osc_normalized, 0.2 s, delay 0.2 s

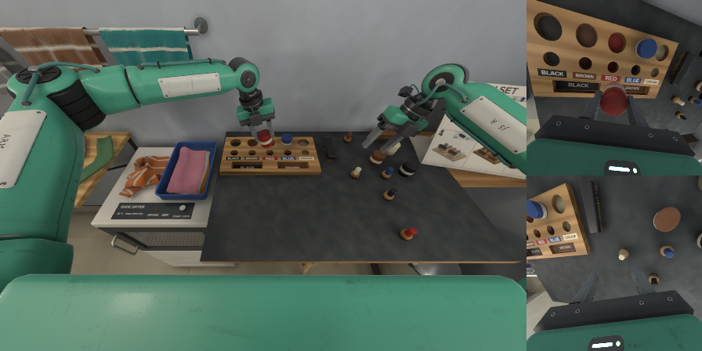R 552 -361 1005, -1 29 -96, 0 -96 -29, 62. L 619 -4 991, 0 -27 -96, 0 -96 27, 46. Base. Head 0 52. Camera 131 -2 1393, 61 0 -79, 0 -100 0

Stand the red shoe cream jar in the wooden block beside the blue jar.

[0.075, -0.125, -0.064, -0.094, 0.000, 0.001, -0.12, 0.102, -0.030, -0.062, 0.098, -0.001, 0.000, 0.27, 0.000, 0.000, 0.000, 0.000, 0.000]
